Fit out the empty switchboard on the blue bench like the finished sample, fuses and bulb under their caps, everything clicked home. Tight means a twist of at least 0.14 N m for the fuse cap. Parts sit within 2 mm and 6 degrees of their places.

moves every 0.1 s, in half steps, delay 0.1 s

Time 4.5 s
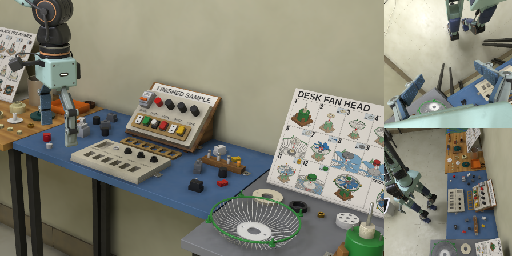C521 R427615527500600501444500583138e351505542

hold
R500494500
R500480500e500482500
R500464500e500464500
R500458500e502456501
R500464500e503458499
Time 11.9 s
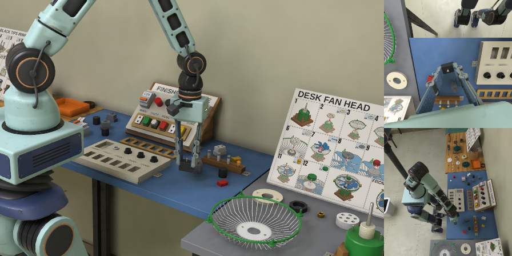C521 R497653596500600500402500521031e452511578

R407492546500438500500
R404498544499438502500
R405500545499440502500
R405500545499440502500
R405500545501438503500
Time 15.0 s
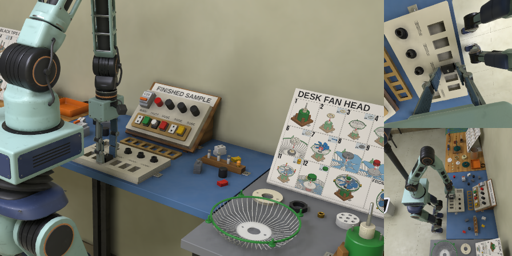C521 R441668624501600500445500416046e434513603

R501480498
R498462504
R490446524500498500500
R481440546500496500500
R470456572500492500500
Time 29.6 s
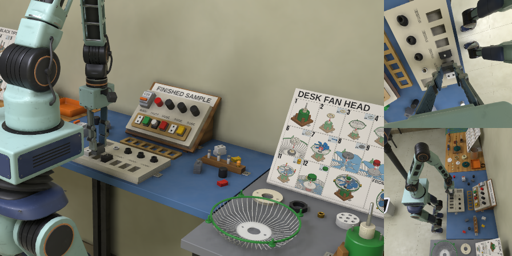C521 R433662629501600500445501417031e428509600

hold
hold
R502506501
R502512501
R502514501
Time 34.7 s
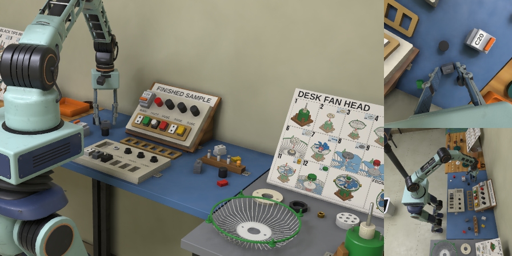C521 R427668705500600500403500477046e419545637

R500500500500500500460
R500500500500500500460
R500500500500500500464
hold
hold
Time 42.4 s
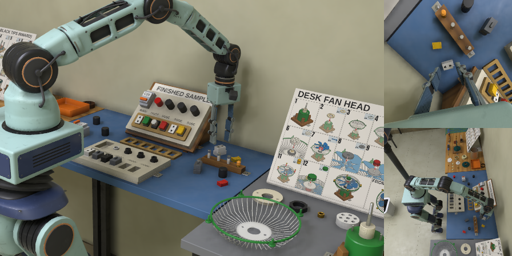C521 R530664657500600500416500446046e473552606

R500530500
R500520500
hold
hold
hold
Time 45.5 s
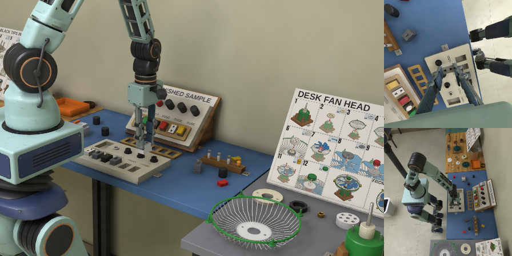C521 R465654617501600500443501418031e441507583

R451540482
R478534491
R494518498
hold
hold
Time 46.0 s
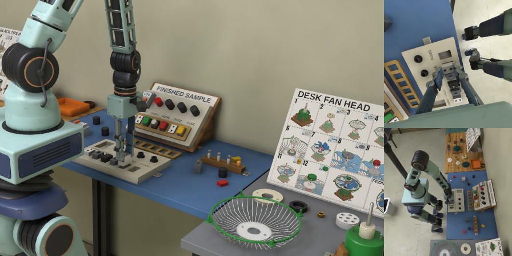C521 R456662613500600500445500417031e442509589

hold
R500504500
R500510500
R500516500
R500516500
R500516500
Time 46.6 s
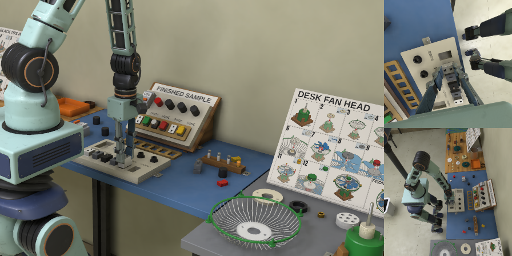C521 R456664613500600500445500417031e443511591

R500514500
R500514500
R500512500
hold
hold
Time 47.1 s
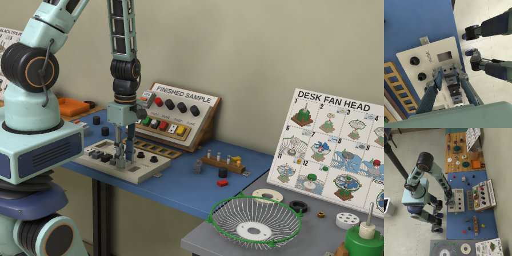C521 R456667613500600500445500417031e444513594

R500504500500500500515
hold
hold
hold
R500496500
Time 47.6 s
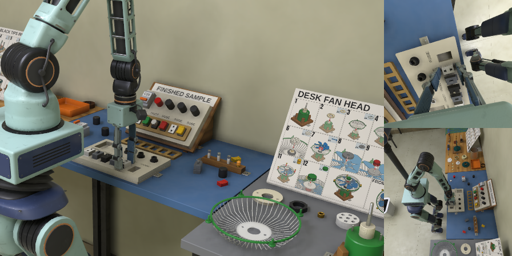C521 R456668613501600500445500417046e444513595

R500482500
R506468500500498500500
R531456504500494500500
R557454509500490500500
R582468512500486500500
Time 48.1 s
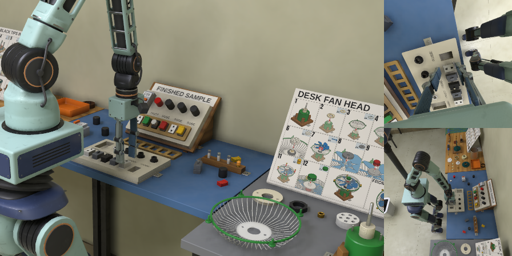C521 R460660614501600500447500415046e443509585

R596482514500482500500
R602494514500480500500e547524485
R604496515500478500500e548528490
R602498514500478500500
R602500514501480498500
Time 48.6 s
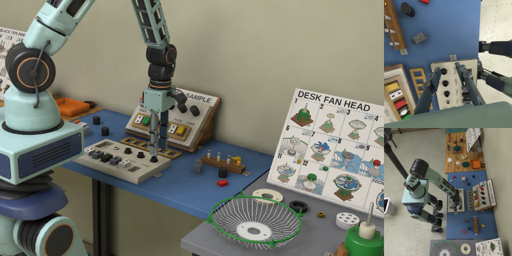C521 R486656618500600499464499407046e456515580

R599504513501482498500
R593506515501482498500
R575514512501488498500
R549518507
R523512503
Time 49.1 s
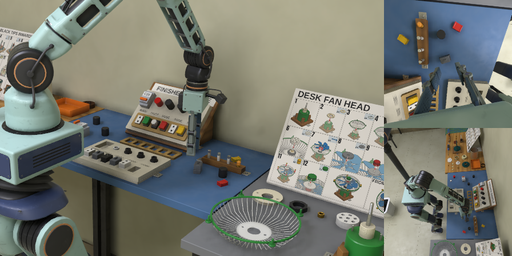C521 R510658621500600499478499403046e468525579

R506504500
hold
R500500500
R500504500
R500518500500496500500
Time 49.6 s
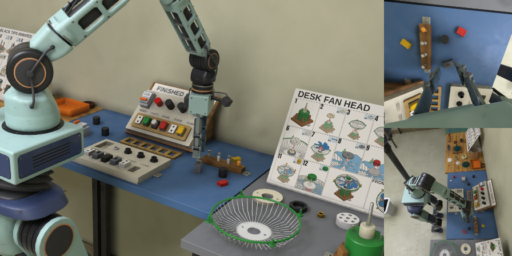C521 R512659621500600500477500403046e469526579

R501536498500494500500
R501544498
R500542500
R498526499
R500508500
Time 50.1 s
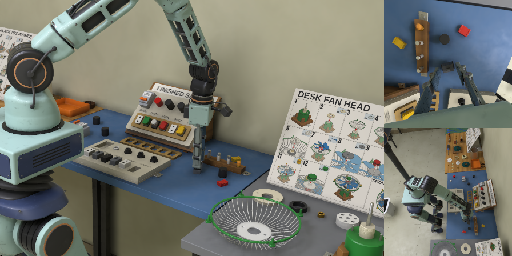C521 R512669621500600500480500402046e473531581

hold
hold
R500500500500500500460
R500500500500500500460
R500500500500500500460
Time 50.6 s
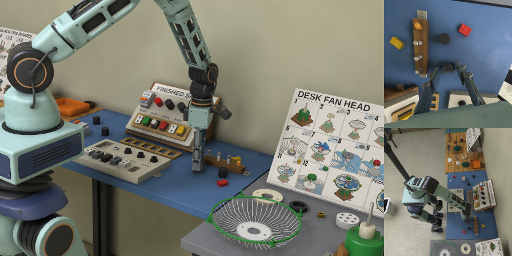C521 R512669621501600500480500402042e473531581

R500500500500500500463
hold
hold
R500488500
R497470501
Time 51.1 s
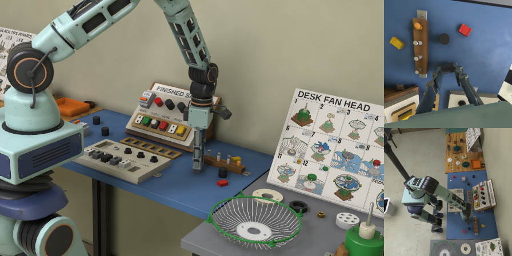C521 R512669621500600500480500402031e472531581

R484450496500504500500
R465434490500512500500
R442438484500518500500
R422456480499520502500
R410476478499520502500
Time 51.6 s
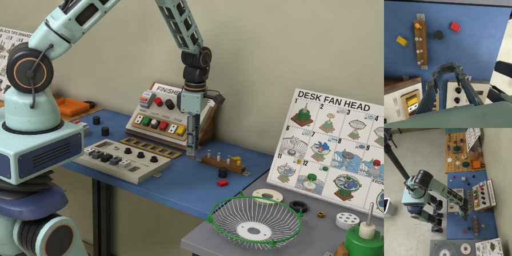C521 R502655618501600500471501404031e460517577

R407488474499522502500
R405498473499522502500
R404504475499520502500
R406512476499520502500
R410522476499518502500
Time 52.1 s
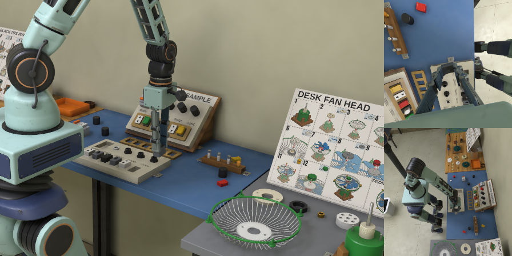C521 R477653612502600500452501412031e446508578

R428532481499514502500
R457538489
R482532497
R494516498
hold
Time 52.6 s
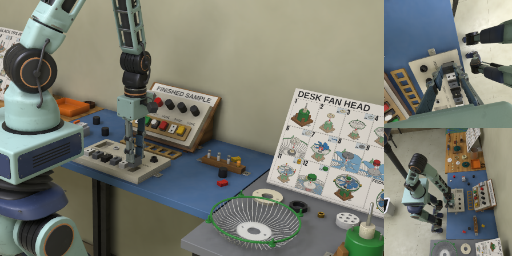C521 R464661609501600500445500416031e445510584

hold
hold
R500506500
R500512500
R502514501
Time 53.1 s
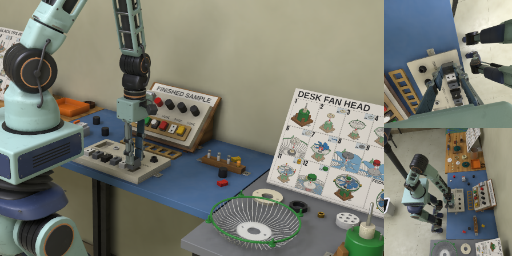C521 R464663608501600500445500416031e446510585

R502514501
R499516502
R500518500
R500514500
R500510500
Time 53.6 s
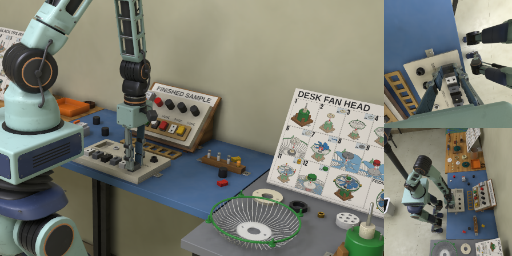C521 R464667608501600500445500416031e449513589

R500506500
hold
hold
R500504500500500500510
R500504500500500500509
hold
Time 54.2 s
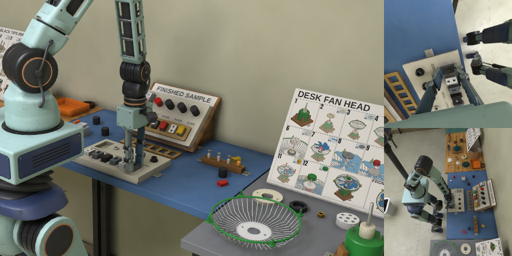C521 R464668609501600500445500416041e449514590

hold
R500490500
R500476500
R502462512
R506454533
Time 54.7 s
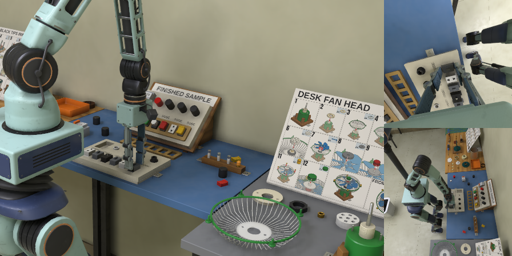C521 R464663609501600500445500416040e446511586

R508460558
R512474581
R513488594
R515496599
R514498597
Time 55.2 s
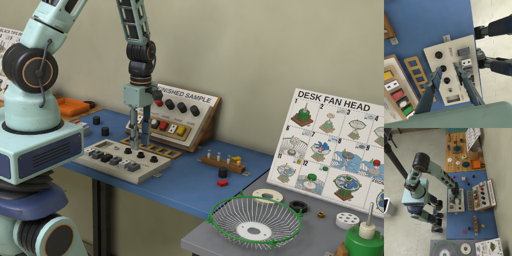C521 R467656631501600499445500416040e445512591

R513498599
R514502597
R514506597
R512510581
R508516558
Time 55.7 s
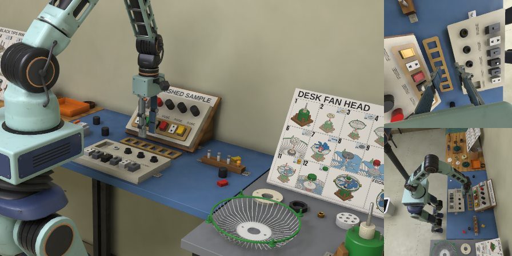C521 R470657656500600499445499416040e448521604

R505516530
R502508512
hold
R500500500
hold
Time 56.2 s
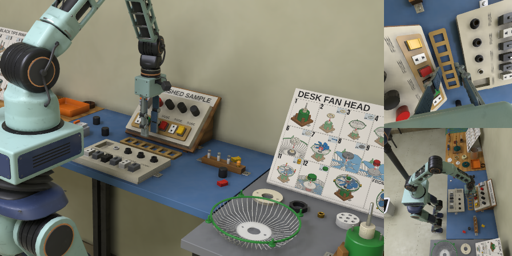C521 R471659660501600500445500416040e449524607

R502508501500500500490
R502522501
R502534501
R501542503
R501544503
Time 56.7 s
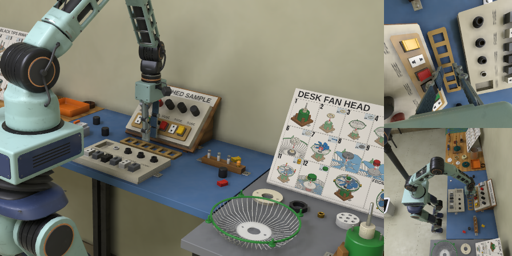C521 R471666661500600500445500416030e451528610

R502540501
R501526498
R498512495
R493506491
R491506485
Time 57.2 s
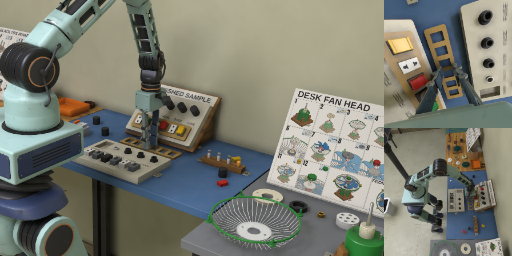C521 R471671660501600500445501416030e452531612

R488506482
R490506483
R490504487
R494500489
R501496498
